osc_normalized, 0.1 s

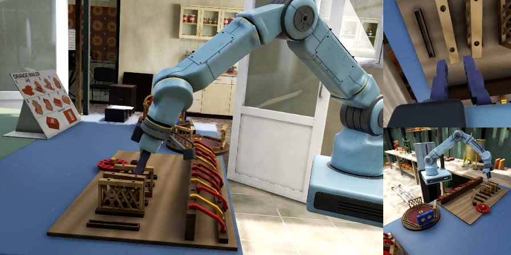R 548 453 132, 32 10 -94, 31 -95 0, 22. Base. Camera 188 1093 393, 35 -91 -21, -93 -37 7

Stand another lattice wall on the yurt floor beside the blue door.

[-0.002, 0.009, -0.013, 0.000, 0.000, 0.000, 0.39, 0.000, 0.000, 0.000]
